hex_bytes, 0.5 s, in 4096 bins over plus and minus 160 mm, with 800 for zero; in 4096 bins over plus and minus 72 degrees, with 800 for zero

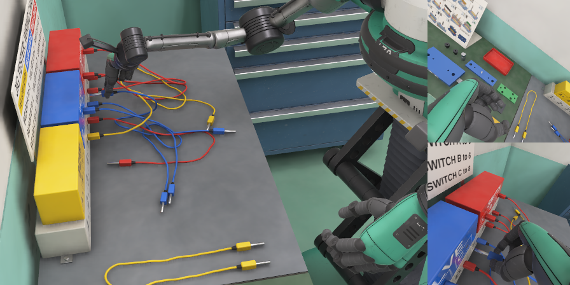R -296 823 1254, -35 94 -5, -14 0 99, 3, tips 15 33 124, 16 57 126, 7 45 63, -10 42 56, -22 42 51. L 157 621 582, -47 57 68, 57 -40 72, 25, tips 15 -26 124, 21 -67 126, 4 -67 125, -12 -68 122, -27 -69 109. Base. Camera 939, -2 62 78, 100 3 0

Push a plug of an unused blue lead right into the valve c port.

8797FB8377FD7EC7F1FF1800800800800800800800800800800800800800800800800800800800800800BB9800800800800800800800800800800800800800800800800800800
